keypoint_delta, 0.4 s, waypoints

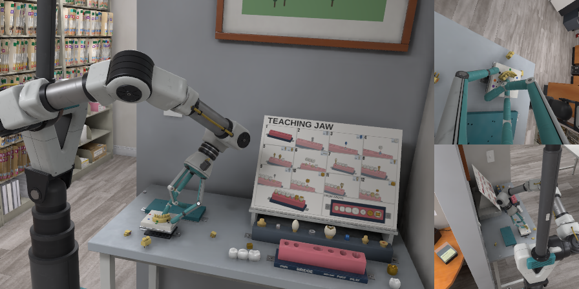R -115 512 1005, -50 77 -40, -83 -31 45, 43, tips 0 -27 201, -34 -20 146, -14 9 201. Camera 579, 2 28 96, 100 -6 0

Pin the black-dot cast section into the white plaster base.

R516470496523514512510512504t500501500i500500500m499500499
